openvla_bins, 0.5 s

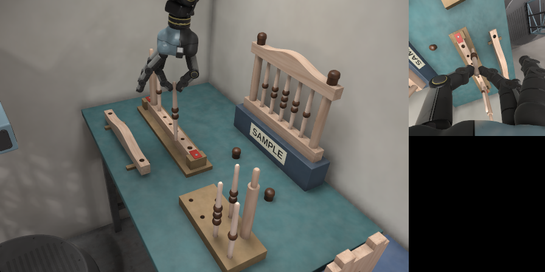R -90 -154 996, -12 81 58, -99 -6 -12, 4, tips 0 -16 174, 30 98 175, 0 11 177, -30 99 175. Base. Camera 758, 4 -81 -59

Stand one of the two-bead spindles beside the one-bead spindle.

106 78 187 132 72 89 0 128 128 128 128 127 128 128 128 128 128 124 129 128 128 128
